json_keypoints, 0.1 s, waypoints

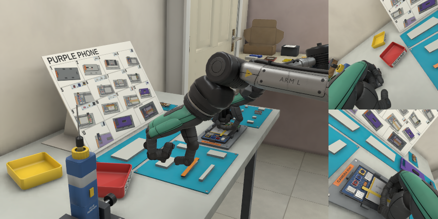R 528 -19 863, 0 0 -100, 100 -6 0, 0, tips 17 40 106, 19 51 107, 7 43 69, -10 41 61, -21 40 56. L 484 441 961, 0 0 -100, -99 -15 0, 6, tips 18 -32 106, 18 -62 108, 7 -44 74, -10 -40 66, -21 -39 60. Base. Camera 216 945 1263, 46 -83 -31, -87 -49 1
{"right": {"points": [528.0, -19.4, 982.7, 518.5, -18.5, 862.6, 538.4, -19.7, 862.7], "thumb": [17.1, 39.6, 106.1], "index": [19.3, 50.5, 107.2], "middle": [6.7, 43.5, 69.1], "ring": [-9.6, 40.7, 61.5], "little": [-21.5, 39.8, 55.8]}, "left": {"points": [484.0, 441.9, 1081.2, 471.2, 439.5, 961.2, 496.8, 443.4, 961.2], "thumb": [17.7, -32.0, 106.5], "index": [17.9, -62.2, 107.8], "middle": [6.6, -43.7, 73.9], "ring": [-9.8, -39.9, 66.1], "little": [-21.5, -38.7, 59.6]}, "base": [0.0, 0.0, 0.000]}

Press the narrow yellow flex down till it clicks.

{"right": {"points": [527.1, -17.8, 970.3, 517.8, -17.7, 850.3, 537.7, -19.0, 850.4], "thumb": [19.1, 48.6, 102.1], "index": [21.3, 43.5, 103.2], "middle": [6.6, 43.4, 69.0], "ring": [-10.6, 41.7, 60.5], "little": [-21.2, 39.8, 55.8]}, "left": {"points": [484.5, 442.0, 1080.7, 471.5, 439.6, 960.7, 497.4, 443.5, 960.7], "thumb": [17.8, -32.0, 106.6], "index": [17.9, -62.3, 107.8], "middle": [6.5, -43.4, 72.6], "ring": [-9.8, -40.8, 65.7], "little": [-21.2, -38.7, 59.7]}, "base": [-0.1, 0.0, 0.001]}
